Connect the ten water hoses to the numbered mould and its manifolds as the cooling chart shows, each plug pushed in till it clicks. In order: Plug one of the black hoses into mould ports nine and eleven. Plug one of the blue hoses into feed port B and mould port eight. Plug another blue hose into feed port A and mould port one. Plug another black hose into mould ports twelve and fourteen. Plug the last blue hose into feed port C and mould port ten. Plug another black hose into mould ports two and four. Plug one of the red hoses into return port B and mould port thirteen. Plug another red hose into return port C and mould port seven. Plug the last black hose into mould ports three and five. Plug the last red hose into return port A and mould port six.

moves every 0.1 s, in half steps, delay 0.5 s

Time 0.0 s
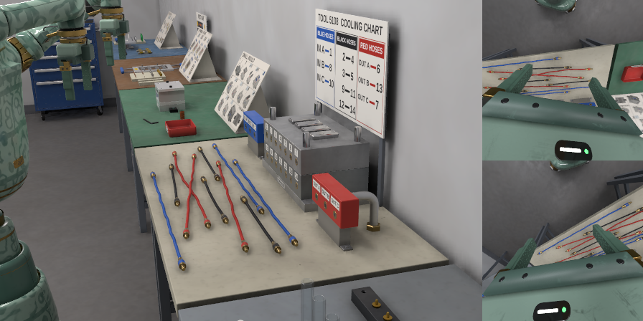C519 R399576621500600500511500599110e353531566 L406569708500600500511500599110e375528772

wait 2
B502500502
B505499504
R500500500 L500500500 B507499505
L502500499 B509499506
B511498508
B513498509
B515498511
B517498512
B519497513
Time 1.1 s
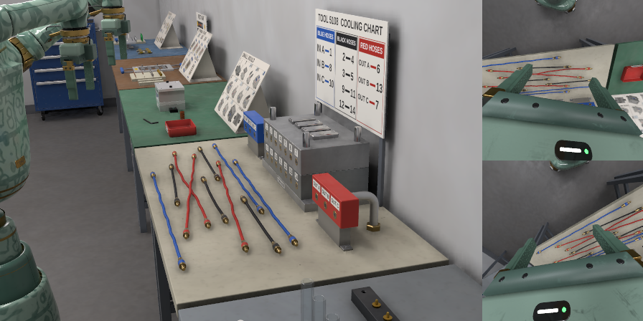C519 R402576622500600500510500600110e357531566 L408569708500600500510500600110e376528772

B520497515
B522497516
B523497516
B524497517
B525496518
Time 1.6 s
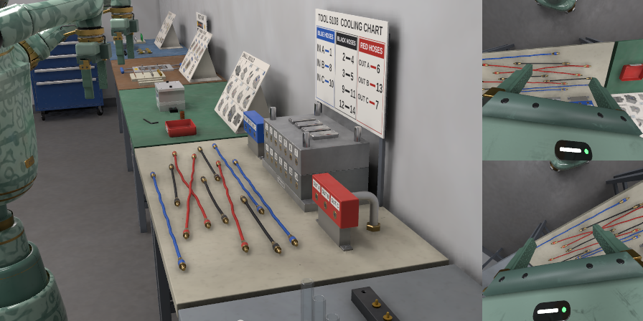C519 R412576624500600500505500600110e371531567 L415569711500600500506500600110e381528773

B526496519
B527497519
B527497519
B527496519
B527496520
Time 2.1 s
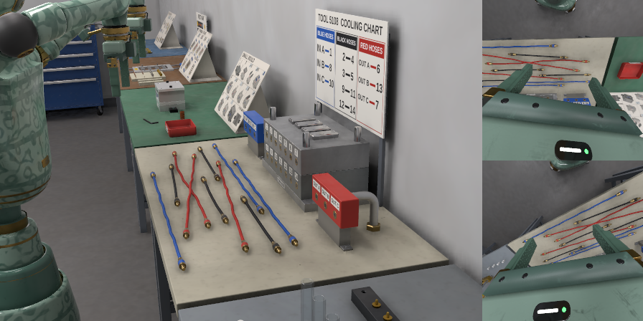C519 R428576629500600500499500600110e390531569 L425569716500600500500500600110e387528776

B527496520
B527496519
B526497518
B525497518
R498498501 B524497518
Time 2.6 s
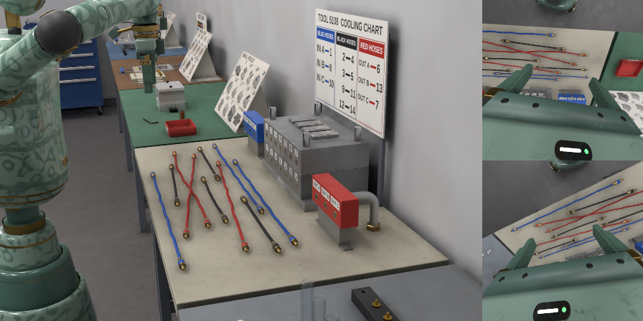C519 R447576636500600500491500600110e413531573 L438569722500600500491500600110e394528779

B523497517
B522497515
B521497514
B519497514
B517497513
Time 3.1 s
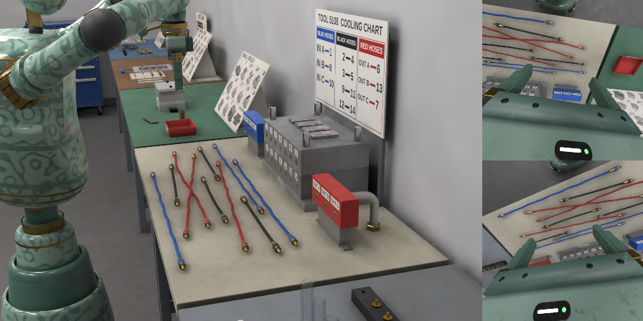C519 R463576643500600500484500599110e434531579 L447569728500600500485500599110e401528782

B515498511
B513498509
B511498508
B509499507
B507499505
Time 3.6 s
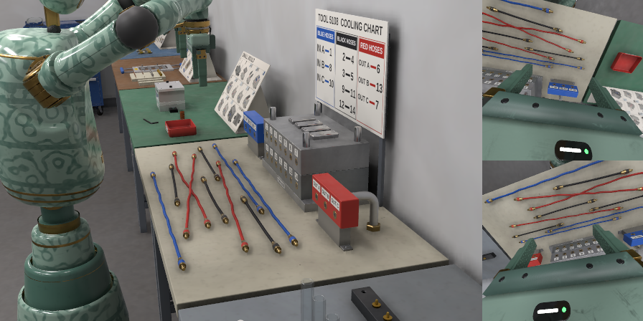C519 R476576650500600500479500598110e450531584 L455569734500600500479500598110e406528785

B505499503
hold
hold
hold
hold
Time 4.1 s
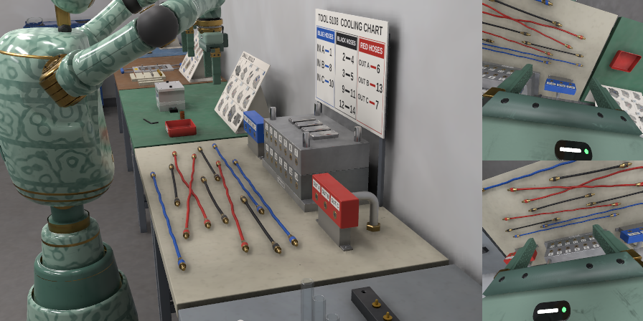C519 R483576654500600500476500597110e458531587 L460569738500600500476500597110e408528787

hold
hold
L500500500
L502502499499498498500
L508504498500496496500
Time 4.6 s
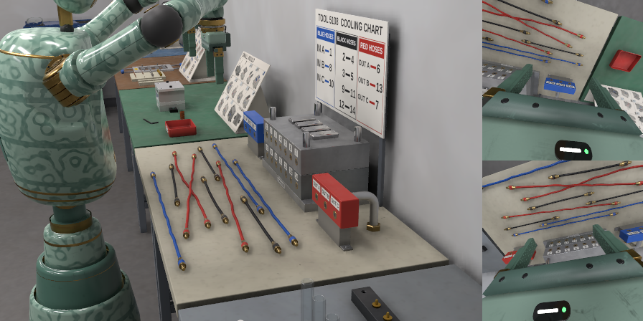C519 R483576654500600500475500597110e459531587 L460569738500600500476500597110e408528787

L513506500501496493500
L518508500500494491500e498498501
L524510500498492487500e496498502
L529512500499492483500e498500501
L534514502500492480500e499504503
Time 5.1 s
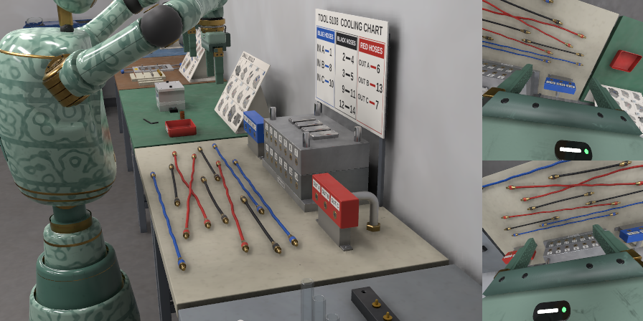C519 R483576654500600500475500597110e459531587 L461570738502600499474501597110e409528787

L540512501499492478500e499504503
L547512500500492476500e501504502
L551510500500494471500e499502503
L555508500498496468500e498504505
L559504499497500466500e498506505
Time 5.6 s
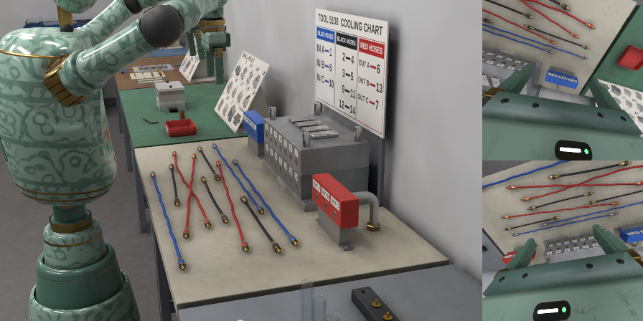C519 R483576654500600500475500597110e459531587 L470573738516599500468506594110e408528787

L565500496497504461500e498506505
L565496492496508460500e498506505
L562490486497512457500e498506505
L559486481499516456500e498506505
L553482473498524454500e498506505
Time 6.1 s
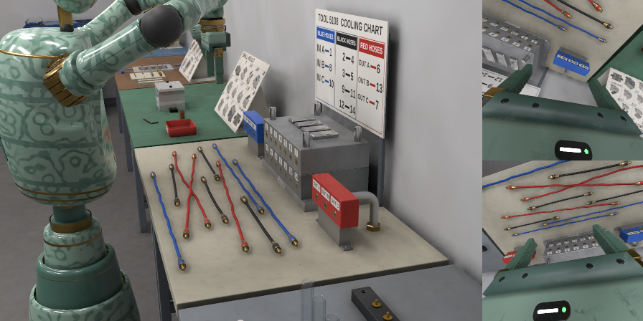C519 R483576654500600500475500597110e459531587 L484576738540592499467515593110e409529788

L546478461498532454500e497508508
L535472452505540454500e499510507
L527462445516550450500e501512506
L519448438529558444500e504514505
L508444432537564438500e503516507
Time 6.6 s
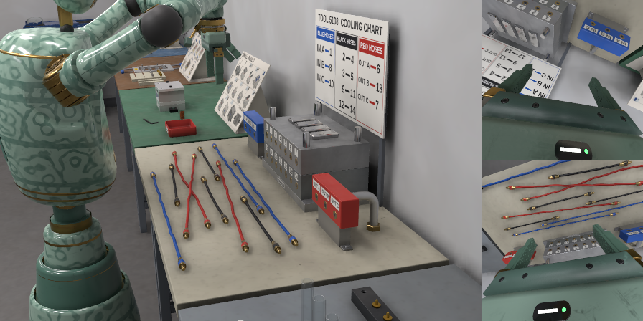C519 R483576654500600500475500597110e459531587 L501573733571569490488526596110e409531789

L491450429544568435500e503516507
L475462428549568435500e503518507
L459476427551568434500e503518507
L443492430552568433500
L430510436555570434500
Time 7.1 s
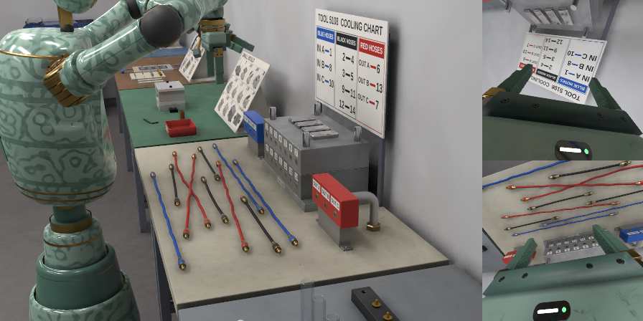C519 R483576654500600500475500597110e459531587 L507561716583532455549493587110e410533790

L422528448556570436500
L418548461557570438500
L416564476558572440500
L419578492557572442500e506518504
L423586510557570447500e505522506
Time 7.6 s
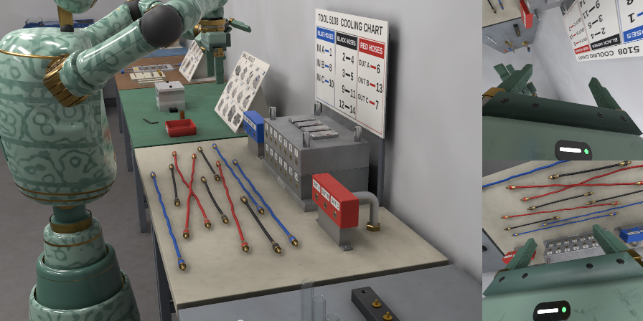C519 R483576654500600500475500597110e459531587 L495558698560519422563430532110e411537791

L430592529557568451500e503516505
L437596545556568458500e505514502
L447596561555568463500e508514498
L459590572555564467500e506512499
L468582582553560473500e506512499
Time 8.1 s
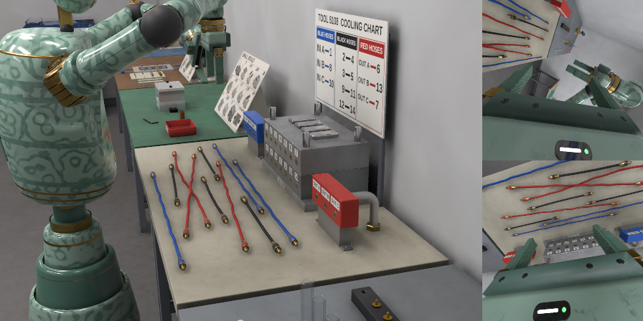C519 R483576654500600500475500597110e459531587 L473576694518543412510410458110e412541792

L474572590551558478500e504508500
L483564594551552482500e504510500
L490554595549548486500e503508501
L494542596547544491500e503508501
L499530591546538494500e505504497
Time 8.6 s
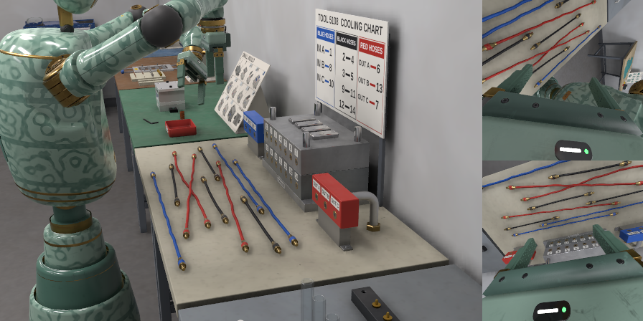C519 R483576654500600500475500597110e459531587 L459604714492583445443451434110e412545793

L501522586544534495500e507508497
L503514581540530496500e503508501
L502508574536526501500e503508501
L502502565534522502500e504508500
L503500558529518502500e504508500
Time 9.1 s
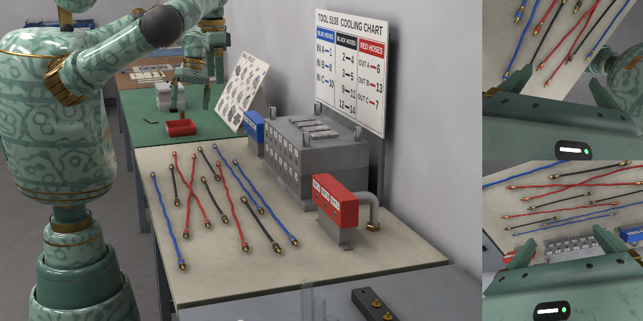C519 R483576655500600500475500597110e459531587 L457615737487598486416482449110e413548794

L504498551527514501500e504504500
L503496543523512502500e505500497
L501494535521510501500e504502498
L501494530516508501500e503502501
Re500498500 L499494525514506502500e500504500
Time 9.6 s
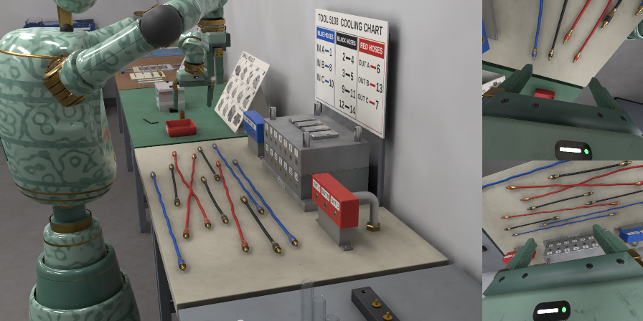C519 R483576654500600500475500597110e459531587 L458617757488597520406496466110e413550794

L500494518512504501500e502504499
L499498512507502501500
L499498507
hold
hold
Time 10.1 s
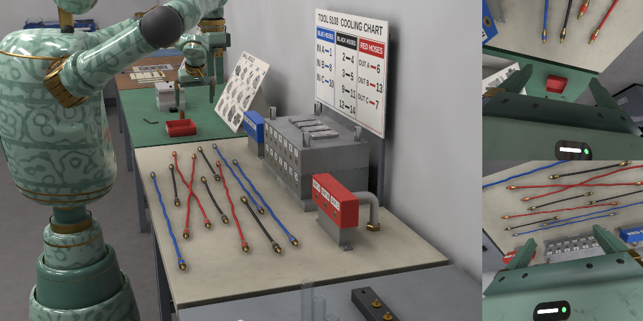C519 R483576655500600500475500597110e459531587 L459616767490592539403500474110e413551794

hold
hold
hold
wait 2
R498516510501512497495 L499506498502502499495
R496536520501524493487 L499516498502502499487
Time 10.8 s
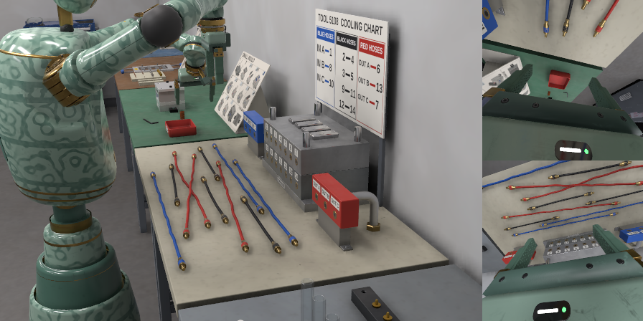C519 R483576654500600500475500597110e459531587 L459616768489591540403500475110e413551794

R497548526500530491500 L498522501500500500500
R496554529500534491492 L498524501500500500492
R495556531501536488500 L498524501500500500500
R495556531501536488493 L497524499500500500493
R496556529499536489500 L497524499
R494556529498536490492 L500524500500500500492
R495556531498536490500 L500524500
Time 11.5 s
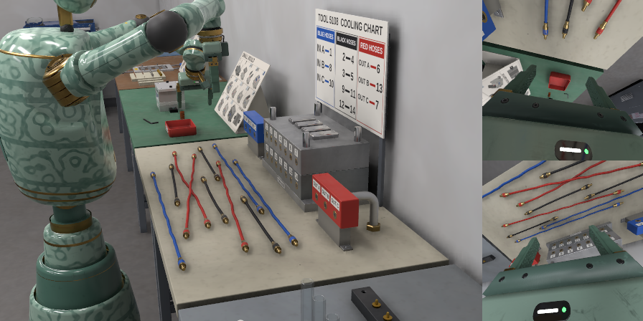C519 R483586660505600500497500600089e463536590 L459620768490591541403500476089e414554794

R494556529498536490493 L500524500500500500493
R496556529498536490500 L498526501
R496556529495536489492 L497524499500500500492
R494556529495536489500 L499524498
R494556529496536491493 L500524500499500498493
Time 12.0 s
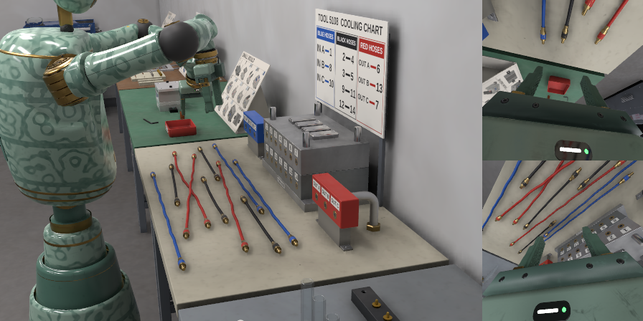C519 R481602668514599495532500595074e468543599 L459627768490590541403500476074e415558794

R496556529494536492500 L500524500
R494554529494536492492 L497524499500500500492
R494554529494536492500 L497524499
R494556529494536492493 L499526498500500500493
R495556531492534493500 L500524500
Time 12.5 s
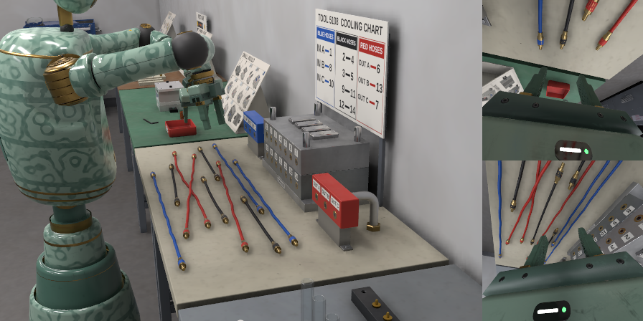C519 R480619677519597483566501575052e472551614 L459635768490591541403500475052e416562794

R495556531493534494492e491550560 L498524501500500500492
R494554529493536494500e487552557 L498524501
R493552528491536495495 L500524500500502500495
R494546525494530496500 L500520500
R495536522496522497500 L499516498
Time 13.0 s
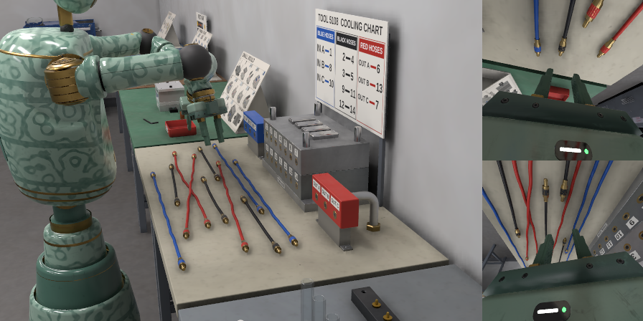C519 R479634685517594470586501551037e472561632 L459642768489590541403500475037e417566793

R496520511497512499500 L499508498
R499506503499504498500
hold
hold
R500524500500498500500 L507524497
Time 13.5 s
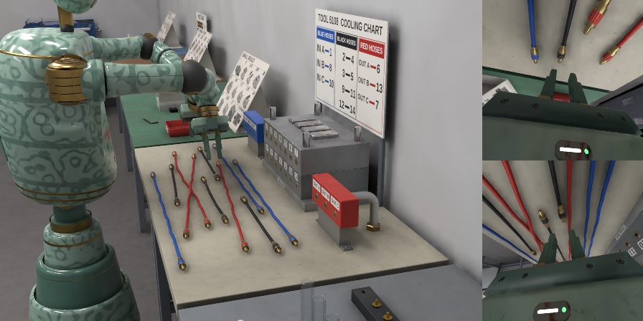C519 R477648693509591459598501522024e467573647 L459648768490590541403500476024e418570792

R503548501500496500500 L514548493
R503552501 L513550494e512540483
R500542500 L507540497
R492524497 L501524497499502498500
R488508497 L499508498
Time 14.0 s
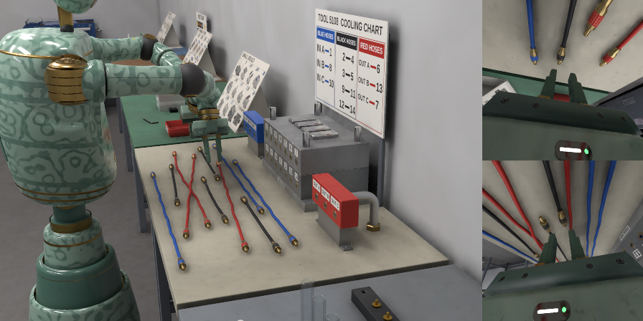C519 R477652693509590458598500522024e466575648 L460652768489590541403500476024e418571792

R492508497 L500508500
R497514499 L500514500
R500510500 L500510500
hold
hold
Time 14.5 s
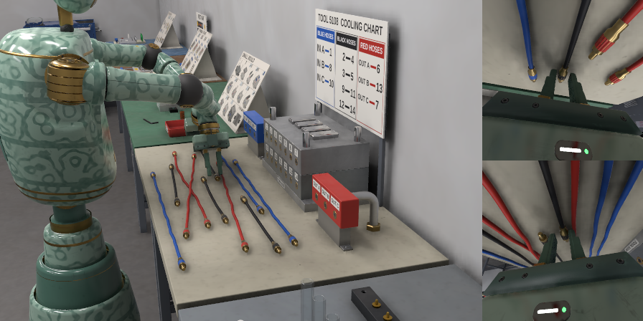C519 R476660693510590458597500523024e465581649 L462659767490591541403500477024e420578789

R500498500500500500476 L499502498500500500476
hold
hold
hold
hold
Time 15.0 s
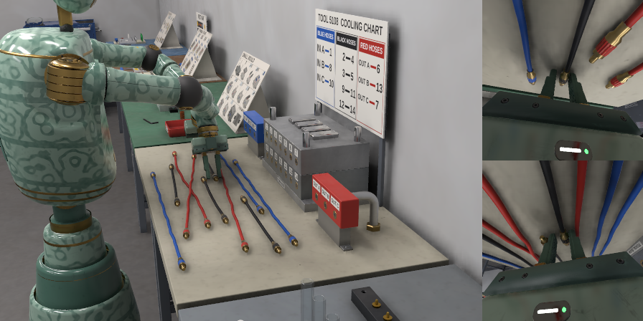C519 R476662693509591459597500523024e464583649 L462661767490590541403500477024e420579789

L498502501
hold
hold
R499476498500498500500 L500480500
R502456495500496500500 L503460496500504500500
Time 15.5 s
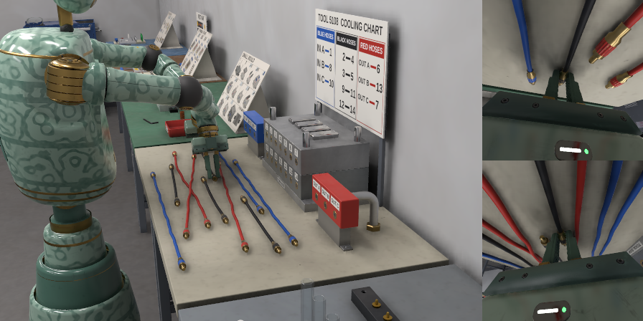C519 R476662693509591459597500523014e464583649 L462661767490590542403500477014e420579789

R515462480500484500500 L515462484500516500500
R529478462500472500500 L524478471500528500500
R538486453498466501500e522482448 L531486463502536499500
R538490453497462499500 L535488461501538497500
R536490454499462498500 L534488460501538497500
R537488456499462498500 L532488460501538497500
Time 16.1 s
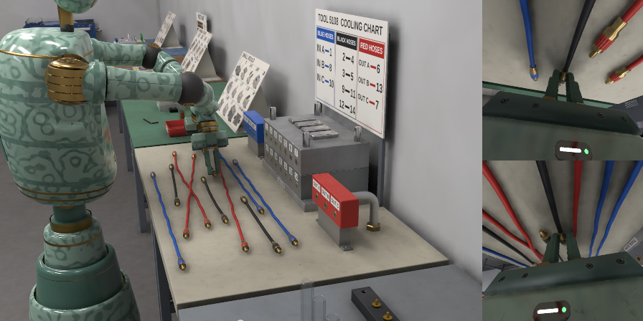C519 R477656692511591459597500526014e467577646 L463656766491591541402500480014e421575789

R538488458499462498500 L534490455501538497500
R536490463498462496500 L536490450501538497500
R534490469498462496500 L539490446501538497500
R534490473501462497500 L539488442498538496500
R532490478504462498500 L539488437497538495500
